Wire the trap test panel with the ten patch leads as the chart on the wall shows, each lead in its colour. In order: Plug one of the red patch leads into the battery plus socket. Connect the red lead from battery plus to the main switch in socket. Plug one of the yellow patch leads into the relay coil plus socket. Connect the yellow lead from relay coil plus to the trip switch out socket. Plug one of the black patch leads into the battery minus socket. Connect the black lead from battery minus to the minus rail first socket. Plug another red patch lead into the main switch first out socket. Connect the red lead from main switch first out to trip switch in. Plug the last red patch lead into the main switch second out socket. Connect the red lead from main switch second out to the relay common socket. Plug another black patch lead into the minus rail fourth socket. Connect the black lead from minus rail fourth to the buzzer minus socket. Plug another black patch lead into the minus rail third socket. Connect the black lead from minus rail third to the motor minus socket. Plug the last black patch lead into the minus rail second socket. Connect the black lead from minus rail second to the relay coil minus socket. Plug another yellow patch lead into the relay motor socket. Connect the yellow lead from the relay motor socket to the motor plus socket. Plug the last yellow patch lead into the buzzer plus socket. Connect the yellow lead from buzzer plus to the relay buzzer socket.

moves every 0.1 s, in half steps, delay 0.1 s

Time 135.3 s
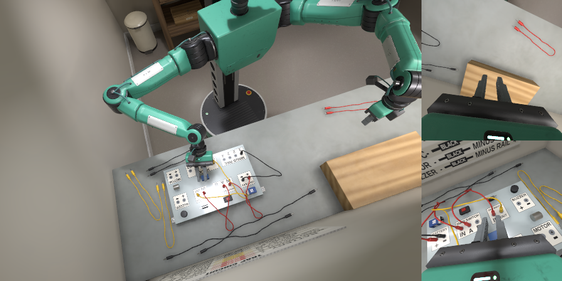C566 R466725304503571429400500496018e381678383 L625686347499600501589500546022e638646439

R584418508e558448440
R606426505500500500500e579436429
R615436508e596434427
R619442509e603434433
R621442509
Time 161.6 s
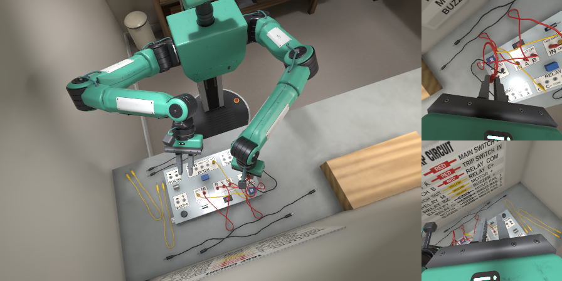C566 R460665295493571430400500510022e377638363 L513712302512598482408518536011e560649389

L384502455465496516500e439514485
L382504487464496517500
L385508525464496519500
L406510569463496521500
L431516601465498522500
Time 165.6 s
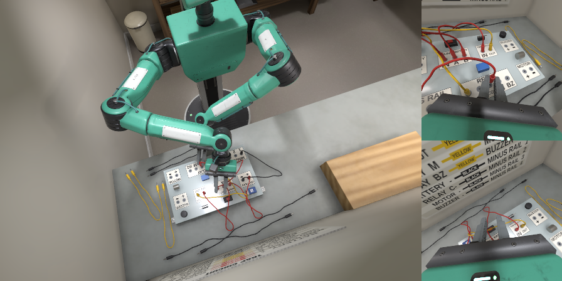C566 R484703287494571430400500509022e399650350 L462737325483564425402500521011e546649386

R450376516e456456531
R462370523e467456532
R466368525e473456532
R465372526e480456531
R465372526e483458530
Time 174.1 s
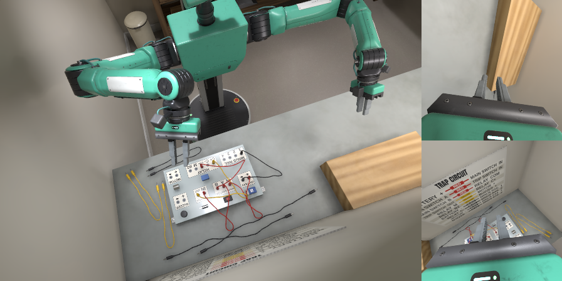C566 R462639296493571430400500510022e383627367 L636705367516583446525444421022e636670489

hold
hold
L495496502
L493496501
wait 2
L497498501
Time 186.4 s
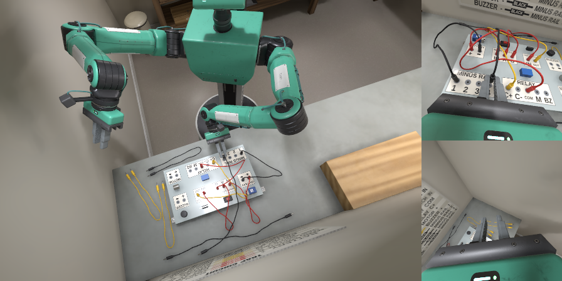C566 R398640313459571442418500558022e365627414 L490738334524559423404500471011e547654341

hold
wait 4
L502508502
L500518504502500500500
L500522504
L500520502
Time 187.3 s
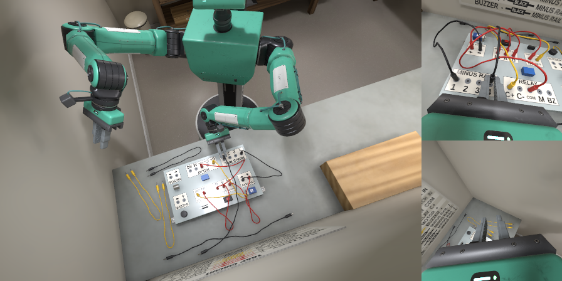C566 R398639313459571442418500558022e365627414 L489740334524559423405500470011e545656340

L502520502
L502520502
L502520502
L502518500
L502520500e496508498
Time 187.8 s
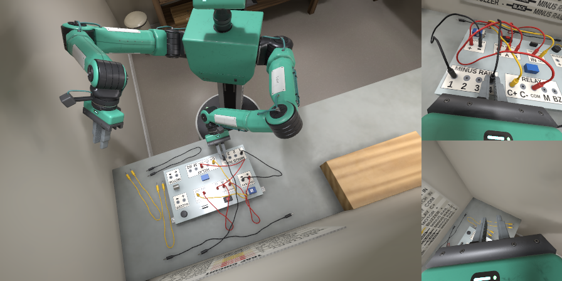C566 R398639313459571442418500558022e365627414 L489744334524558422405500470011e544659340

L502520500
hold
hold
hold
L502506500
L502498500
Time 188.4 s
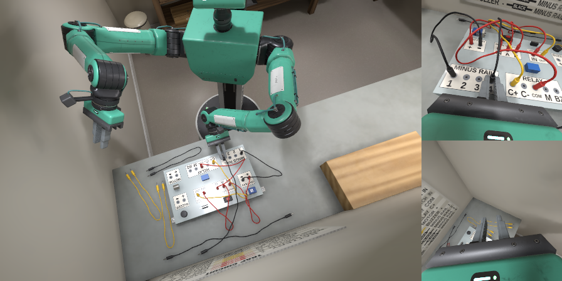C566 R398639313459571442418500558022e365627414 L489745334525557422405500470011e542660340

L502496502
hold
hold
hold
hold
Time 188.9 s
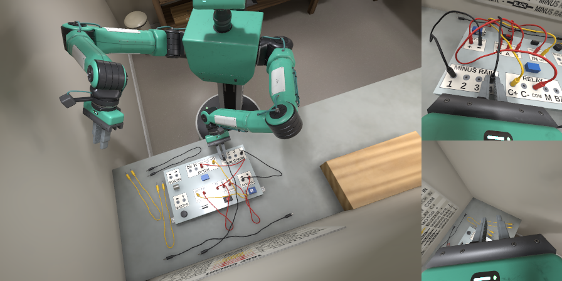C566 R398639313459571442418500558022e365627414 L489745334524559423404500470011e543659340

hold
L502496502500500500510
L502496502500500500507
hold
hold
L501496506
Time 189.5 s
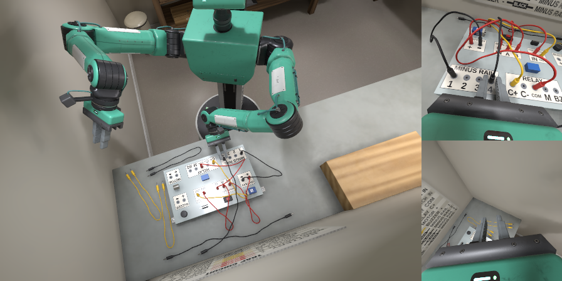C566 R398639313459571442418500558022e365627414 L489745334524559423404501470018e544659340

L498488514
L495478525
L492468535
L490462537
L490456533e483468512
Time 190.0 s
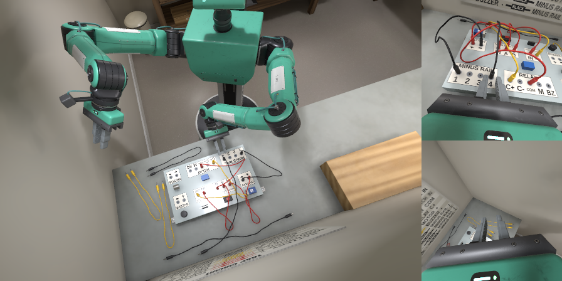C566 R398639313459571442418500558022e365627414 L488740340524559423404500471018e542657340

L491442527500502498500e479432527
L492422519502504496500e494410535
L494416497508516483504e520408536
L496430464520540460500e550422531
L499452438528558445500e565446521
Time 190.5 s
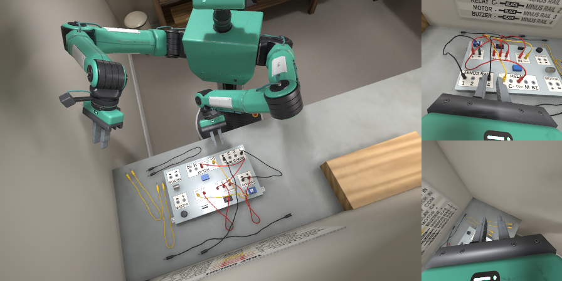C566 R398639313459571442418500558022e365627414 L485722343523560424403511480022e540640347

L499472422529566438500e564466513
L496484412527570439500e553480510
L494492410525572439500
L494496410522572441500
L495500406520574441500
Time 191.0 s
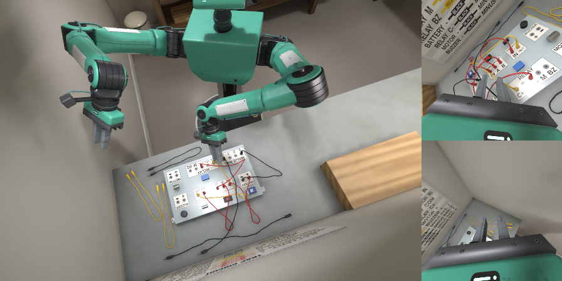C566 R398640313459571442418500558022e365627414 L483717321513570429431557544022e555630351

L495502406518576444500
L495502406518578444500e518508496
L495502406516578446500e509510495
L496500408514580446500
L496502408510582449500
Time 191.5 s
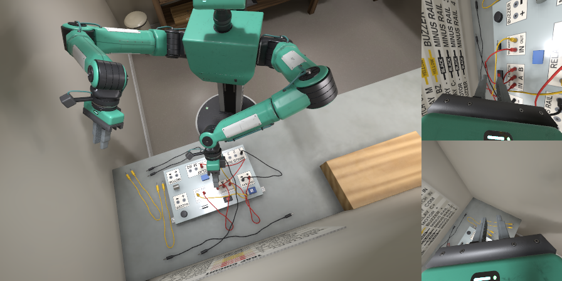C566 R398639313459571442418500558022e365627414 L482718295503577436509563577022e561631351

L496500410509580453500
L496502412507578453500
L496502414505578455500
L495502416503578457500
L495502418501578460500
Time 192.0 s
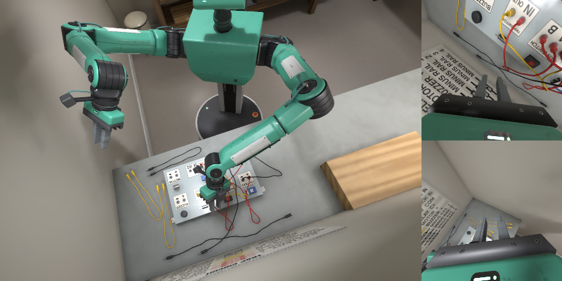C566 R398639313459571442418500558022e365627414 L480718271493582444580538546022e561639347

L495506422500580462500
L495514424498580462500
L498522430498576464500
L497532436497564470500
L498540446496550480500
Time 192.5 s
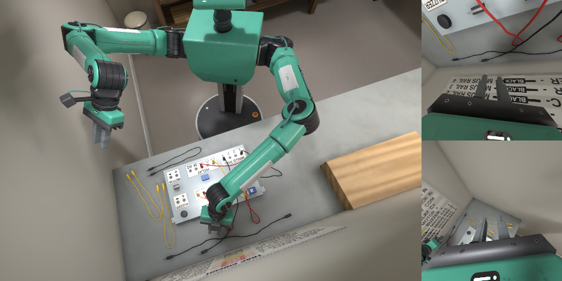C566 R398639313459571442418500558022e365627414 L479722250484586452598507480022e556655340

L499552458497528488500
L501558470498510496500
L498560480
L501554488
L501542494
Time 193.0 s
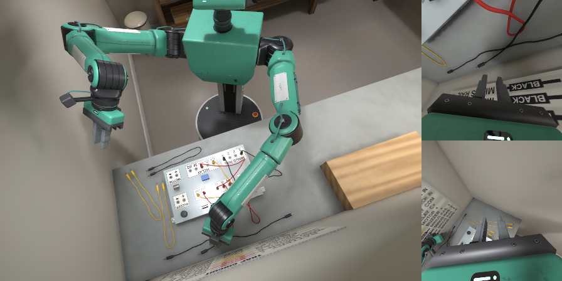C566 R398639313459571442418500558022e365627414 L478737240482587454593500463022e548670337

L502528496
L500512500
hold
L502498504
L502498504
hold
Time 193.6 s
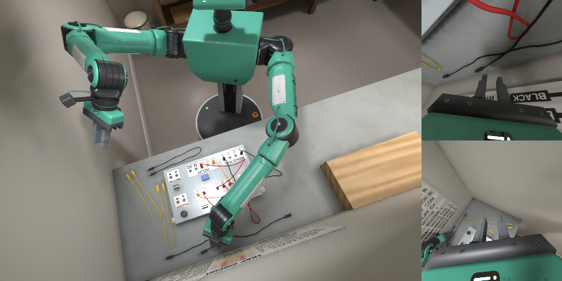C566 R398639313459571442418500558022e365627415 L478742239482587454593500463022e546675337

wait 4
L500496504
hold
hold
L502498504
hold
L502502504
L504520502
L504538502
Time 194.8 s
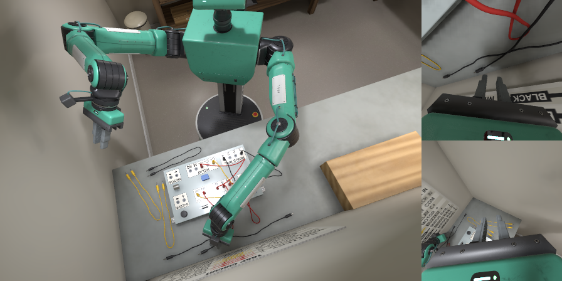C566 R398639313459571442418500558022e365627414 L478743240482587454593500463022e546675337

L504546500
L502542502
L502534504
L502520502
L502514502
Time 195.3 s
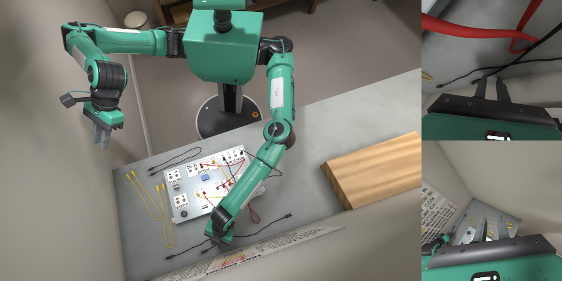C566 R398640313459571442418500558022e365627414 L478754239482587454593500463022e544682337

L502510504
L502504504
hold
L502496502500500500478
hold
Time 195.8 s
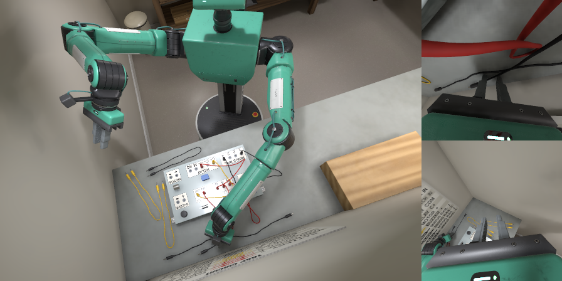C566 R398639313459571442418500558022e365627415 L478756239482587454593500463022e544683337

hold
L502498504
hold
hold
hold
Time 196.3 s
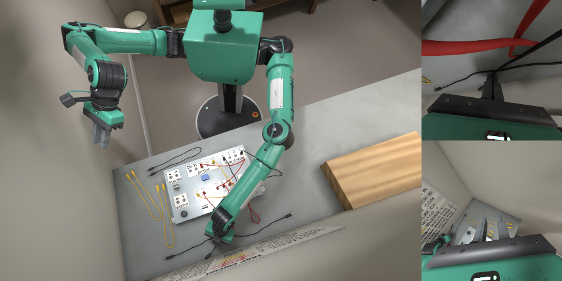C566 R398639313459571442418500558022e365627414 L478756239482587454593500463002e544683337

L505494508
Re502502496 L510492513e510486499
L519490522498500500500
L523494530
L528498533
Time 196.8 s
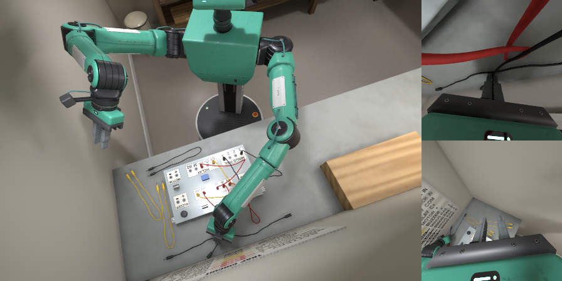C566 R398639313459571442418500558022e365627415 L480755242482586453593500464002e547679337

L526500531
L519500524
L514502519502500500520
L507500511
L505498506
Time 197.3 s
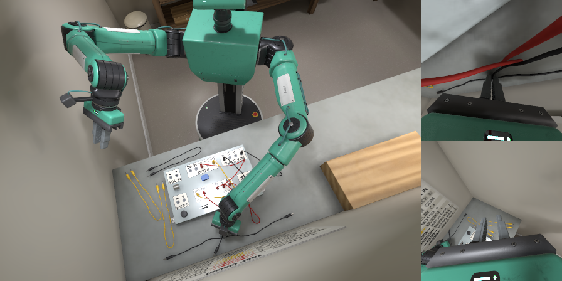C566 R398639313459571442418500558022e365627415 L485755248482586453593500463005e557674337

hold
L502496502
L500486502
L500472502
L500458504
